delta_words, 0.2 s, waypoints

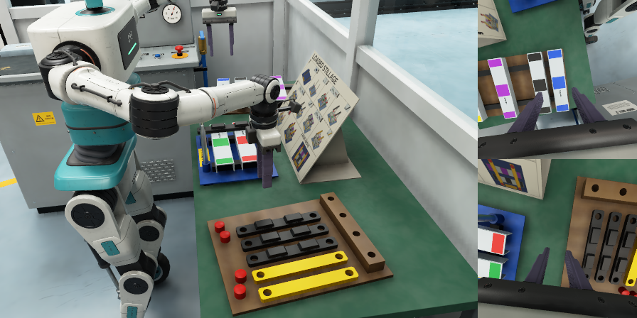R 45 627 864, 0 100 0, 23 0 -97, 37. L -88 501 1558, 0 100 0, -100 0 -3, 68. Base. Camera 1539, -2 55 84, 100 4 0

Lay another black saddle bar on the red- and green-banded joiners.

R right 15 down 4 near 49 tipaway 0 L right 0 tipaway 0 B500500500
